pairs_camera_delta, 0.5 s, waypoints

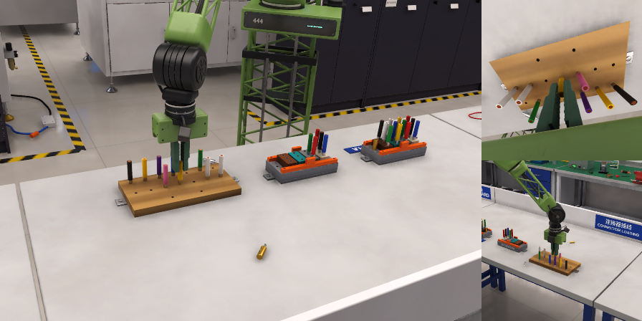R -137 25 1087, -6 89 46, -89 16 -43, 9. Base. Camera 583, 6 -89 -46

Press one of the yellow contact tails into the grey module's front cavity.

position x=+67 y=-84 z=-8 rotation rx=+0.3 ry=+0.1 rz=+0.0 grip=-9 | base forward=+0 left=+0 turn_left=+0.0
